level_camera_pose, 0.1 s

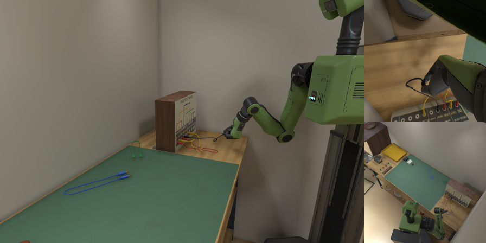R 240 397 1121, -51 41 75, -2 87 -50, 0, tips 11 37 125, 16 58 126, 6 45 66, -10 42 58. Base. Camera 478, 0 28 96, 100 -1 0
R560599530449541575498587450000t500500500i500500500m500500500r500500500 B500500500

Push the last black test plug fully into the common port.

R560599530449541575498587451000t502508498i501492497 B500500450
